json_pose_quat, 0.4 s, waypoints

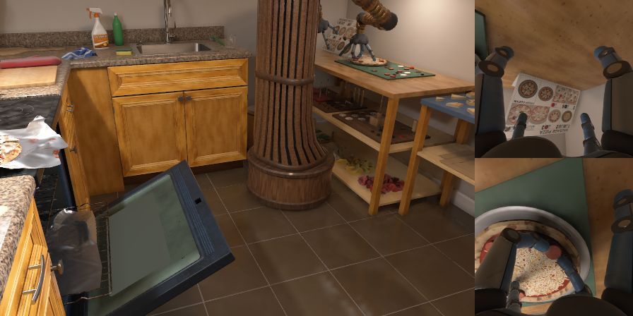R 731 19 831, 0 0 -100, 100 7 0, 28, tips 0 -25 162, 137 0 165, 0 23 163, -137 0 165. L 687 303 946, 58 10 -81, -68 60 -42, 195, tips 0 110 179, 110 0 179, 0 -110 179, -110 0 179. Base. Camera -1848 -1466 1353, 61 66 -43, 74 -68 0
{"right": {"position": [0.731, 0.019, 0.831], "rotation": [0.002, -0.681, -0.732, 0.002], "gripper": 0.028, "thumb": [0.000, -0.025, 0.162], "index": [0.137, 0.000, 0.165], "middle": [0.000, 0.023, 0.163], "ring": [-0.137, 0.000, 0.165]}, "left": {"position": [0.687, 0.303, 0.946], "rotation": [0.295, -0.438, 0.844, -0.093], "gripper": 0.195, "thumb": [0.000, 0.110, 0.179], "index": [0.110, 0.000, 0.179], "middle": [0.000, -0.110, 0.179], "ring": [-0.110, 0.000, 0.179]}, "base": [0.000, 0.000, 0.000]}

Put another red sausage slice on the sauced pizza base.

{"right": {"position": [0.731, 0.018, 0.828], "rotation": [0.001, -0.681, -0.733, -0.001], "gripper": 0.034, "thumb": [0.000, -0.028, 0.162], "index": [0.137, 0.000, 0.164], "middle": [0.000, 0.026, 0.163], "ring": [-0.137, 0.000, 0.164]}, "left": {"rotation": [0.295, -0.438, 0.844, -0.092]}}
